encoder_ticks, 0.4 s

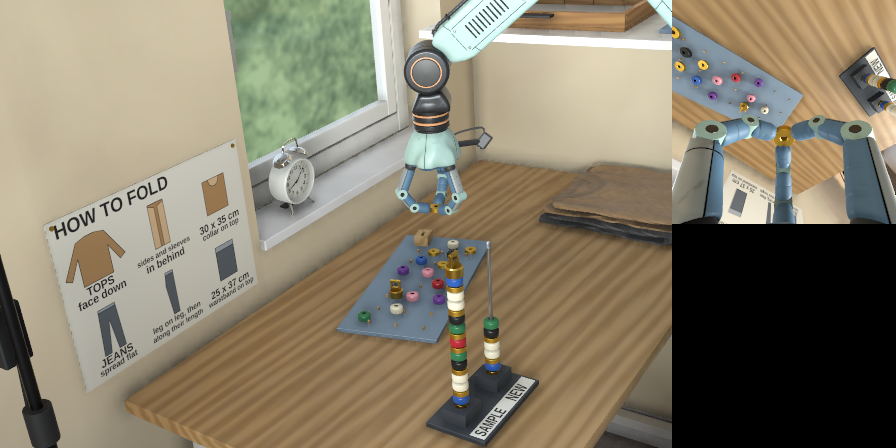R joints -24 25 97 -4 50 -78, 460 202 226, 1 0 -100, -25 97 -1, 18, tips 0 -18 132, 15 9 132, -14 7 132. Torso joints 283. Base. Camera -259 1373 817, 57 -72 -40, -80 -59 -10
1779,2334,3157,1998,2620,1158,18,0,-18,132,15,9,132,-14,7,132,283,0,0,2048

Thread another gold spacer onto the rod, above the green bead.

1660,2249,3223,1988,2656,1351,3,0,-15,130,10,6,129,-10,5,129,283,0,0,2048
